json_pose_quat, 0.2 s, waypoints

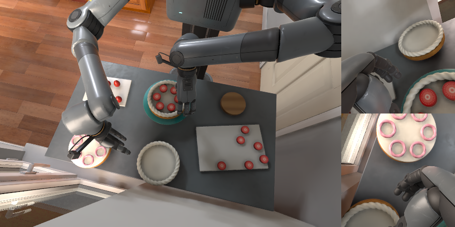R 679 -143 985, 18 71 -67, -17 -65 -74, 59, tips 17 9 123, 27 85 125, 6 85 125, -16 85 121. L 439 9 984, -6 -9 -99, -91 -41 9, 78, tips 17 -1 124, 28 -93 125, 6 -99 125, -17 -99 121. Base. Camera 710 49 1614, -31 -9 -95, -27 96 0
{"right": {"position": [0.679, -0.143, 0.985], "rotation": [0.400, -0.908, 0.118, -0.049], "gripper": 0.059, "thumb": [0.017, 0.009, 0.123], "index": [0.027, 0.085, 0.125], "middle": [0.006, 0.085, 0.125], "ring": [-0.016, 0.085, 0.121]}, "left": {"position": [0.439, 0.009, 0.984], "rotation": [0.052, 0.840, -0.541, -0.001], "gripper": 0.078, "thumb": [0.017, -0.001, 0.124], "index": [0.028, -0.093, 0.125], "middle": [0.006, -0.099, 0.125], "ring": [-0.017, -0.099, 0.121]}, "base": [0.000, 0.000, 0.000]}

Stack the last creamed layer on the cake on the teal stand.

{"right": {"position": [0.682, -0.137, 0.982], "rotation": [0.401, -0.910, 0.098, -0.040], "gripper": 0.063, "thumb": [0.017, 0.007, 0.123], "index": [0.027, 0.086, 0.125], "middle": [0.006, 0.087, 0.125], "ring": [-0.016, 0.087, 0.121]}, "left": {"position": [0.467, 0.016, 0.984], "rotation": [0.092, 0.869, -0.487, 0.003], "gripper": 0.066, "thumb": [0.017, -0.006, 0.123], "index": [0.028, -0.090, 0.125], "middle": [0.006, -0.087, 0.125], "ring": [-0.016, -0.088, 0.121]}}
